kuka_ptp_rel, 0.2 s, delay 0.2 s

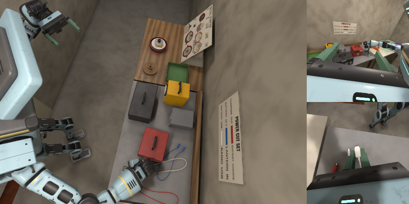R joints 83 60 -72 74 -88 110 -156, 408 -470 844, -55 12 -83, 20 98 1, 17. L joints 71 60 -6 131 -69 52 -8, 404 184 1291, 40 -91 -8, -92 -40 -6, 110. Torso joints 435. Base. Camera 459 -468 1912, 26 30 -92, 90 -43 11

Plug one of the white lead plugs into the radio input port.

R: PTP_REL {A1 -1.02, A2 1.03, A3 1.60, A4 0.24, A5 3.33, A6 -2.03, A7 7.13}
R: GRIP(0.0)
L: PTP_REL {A1 -0.05, A2 0.02, A3 0.05, A4 0.01, A5 0.03, A6 0.00, A7 -0.01}
